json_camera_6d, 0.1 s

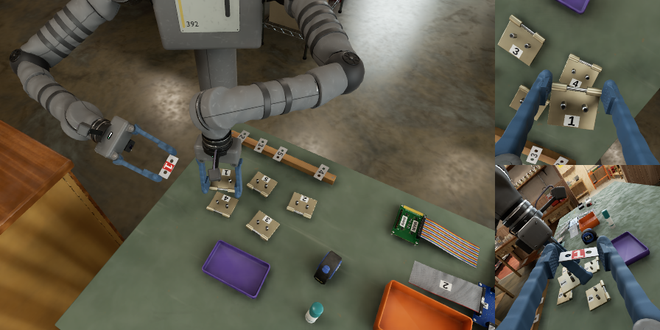R -200 -5 765, 87 43 -25, -47 88 -12, 54. L -65 58 840, 0 68 74, -99 -12 12, 69. Camera 826, 0 -58 -81
{"right": {"position": [-0.200, -0.005, 0.765], "rotation": [-0.168, -0.222, -0.960, -0.467, 0.876, -0.120], "gripper": 0.054}, "left": {"position": [-0.065, 0.058, 0.840], "rotation": [-0.169, 0.726, -0.667, -0.986, -0.122, 0.117], "gripper": 0.069}}

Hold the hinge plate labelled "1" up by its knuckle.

{"right": {"position": [-0.200, -0.005, 0.766], "rotation": [-0.133, -0.339, -0.931, -0.521, 0.824, -0.225], "gripper": 0.048}, "left": {"position": [-0.063, 0.070, 0.820], "rotation": [0.018, 0.726, -0.687, -0.999, 0.045, 0.021], "gripper": 0.054}}
